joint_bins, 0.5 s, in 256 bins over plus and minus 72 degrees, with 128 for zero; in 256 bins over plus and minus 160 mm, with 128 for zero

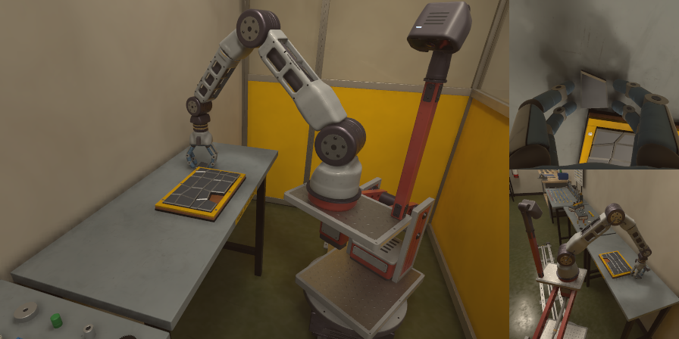R joints 73 40 103 0 38 153, 467 -539 19, 0 -1 -100, -71 71 0, 56, tips 18 -36 147, 18 36 146, -18 36 146, -18 -37 146. Torso joints 361. Base. Camera 1051 476 546, -59 -68 -43, -76 65 2

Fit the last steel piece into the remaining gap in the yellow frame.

128 129 128 128 127 128 92 128 134 128 128 123 128 128 123 129 128 134 128 128 128 128 128
